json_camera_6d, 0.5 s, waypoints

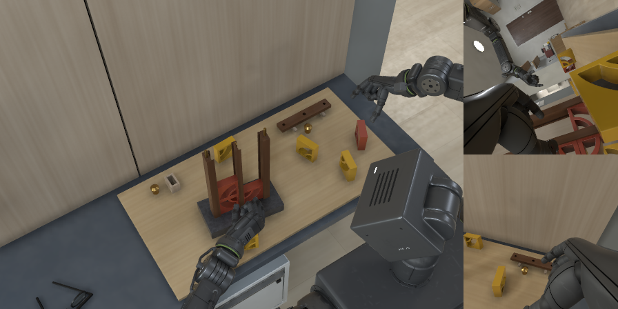R 326 -119 1434, -44 71 56, -43 -71 56, 51, tips 13 -4 105, 13 83 105, 5 36 62, -9 34 55, -18 33 50. L 35 119 1370, -13 -67 73, -93 33 13, 21, tips 12 -16 104, 12 -63 106, 5 -36 62, -9 -34 55, -18 -33 50. Base. Camera 1304, -5 -59 -80
{"right": {"position": [0.326, -0.119, 1.434], "rotation": [-0.794, -0.008, -0.608, -0.425, -0.708, 0.564], "gripper": 0.051, "thumb": [0.013, -0.004, 0.105], "index": [0.013, 0.083, 0.105], "middle": [0.005, 0.036, 0.062], "ring": [-0.009, 0.034, 0.055], "little": [-0.018, 0.033, 0.050]}, "left": {"position": [0.035, 0.119, 1.370], "rotation": [0.330, 0.661, 0.674, -0.935, 0.329, 0.135], "gripper": 0.021, "thumb": [0.012, -0.016, 0.104], "index": [0.012, -0.063, 0.106], "middle": [0.005, -0.036, 0.062], "ring": [-0.009, -0.034, 0.055], "little": [-0.018, -0.033, 0.050]}, "base": [0.000, 0.000, 0.000]}

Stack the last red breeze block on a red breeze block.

{"right": {"position": [0.396, -0.101, 1.530], "rotation": [-0.688, -0.415, -0.595, -0.032, -0.802, 0.596], "gripper": 0.051, "thumb": [0.013, -0.003, 0.105], "index": [0.013, 0.082, 0.105], "middle": [0.005, 0.036, 0.061], "ring": [-0.009, 0.034, 0.055], "little": [-0.018, 0.033, 0.049]}, "left": {"position": [0.035, 0.118, 1.370], "rotation": [0.331, 0.660, 0.675, -0.934, 0.330, 0.135], "gripper": 0.021, "thumb": [0.013, -0.016, 0.104], "index": [0.012, -0.062, 0.106], "middle": [0.005, -0.037, 0.062], "ring": [-0.009, -0.034, 0.054], "little": [-0.018, -0.033, 0.050]}, "base": [0.000, 0.000, 0.000]}
